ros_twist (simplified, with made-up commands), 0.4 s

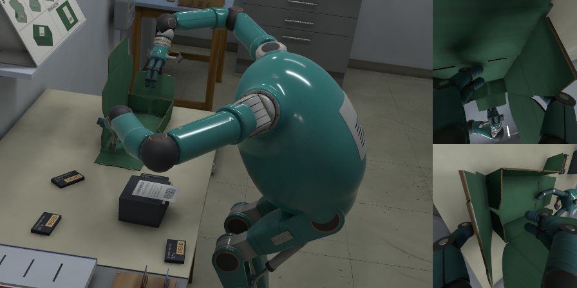R 490 -133 101, -3 59 -81, -7 80 59, 67, tips 0 -44 141, 12 41 141, -12 41 141. L 519 111 37, 30 -75 -60, 95 16 27, 72, tips 0 45 145, 12 -44 146, -12 -44 147. Base. Camera -103 1819 972, 15 -87 -46, -97 -23 11

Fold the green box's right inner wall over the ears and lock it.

right_twist: {linear: {x: -0.009, y: 0.099, z: 0.076}, angular: {x: 0.21, y: 0.01, z: 0.01}}
right_gripper: {position: 0.073}
right_thumb: {thumb_x: 0.000, thumb_y: -0.002, thumb_z: 0.005}
right_index: {index_x: 0.000, index_y: 0.017, index_z: 0.009}
right_middle: {middle_x: 0.000, middle_y: 0.017, middle_z: 0.009}
left_twist: {linear: {x: 0.001, y: 0.001, z: 0.000}, angular: {x: 0.00, y: 0.00, z: 0.00}}
left_gripper: {position: 0.077}
left_thumb: {thumb_x: 0.000, thumb_y: 0.000, thumb_z: 0.003}
left_index: {index_x: 0.000, index_y: 0.000, index_z: 0.000}
left_middle: {middle_x: 0.000, middle_y: 0.000, middle_z: 0.000}
cmd_vel: {linear: {x: 0.000, y: 0.000}, angular: {z: 0.000}}
